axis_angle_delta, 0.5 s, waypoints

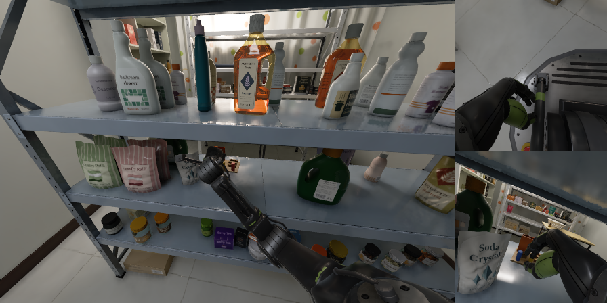R 639 -243 924, 60 -8 -80, 60 -61 51, 11, tips 15 34 124, 24 60 125, 6 60 125, -10 40 66, -22 39 60. L 61 180 320, -30 -48 -82, -74 -43 52, 17, tips 15 -30 124, 23 -62 125, 6 -63 125, -10 -41 66, -21 -39 60. Base. Head -29 29. Camera 99 -44 1287, 77 -42 -48, -48 -88 0

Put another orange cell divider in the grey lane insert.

right position: 14.1 -10.6 -1.8; rotation: 0.67 0.74 0.04 3.0; gripper: 1.1; thumb: 0.0 0.0 0.0; index: 0.0 0.0 0.0; middle: 0.0 0.0 0.0; ring: 0.0 0.0 0.0; little: 0.0 0.0 0.0
left position: 0.0 0.0 0.0; gripper: 1.7; thumb: 0.0 0.0 0.0; index: 0.0 -0.1 0.0; middle: 0.0 0.0 0.0; ring: 0.0 0.0 0.0; little: 0.0 0.0 0.0
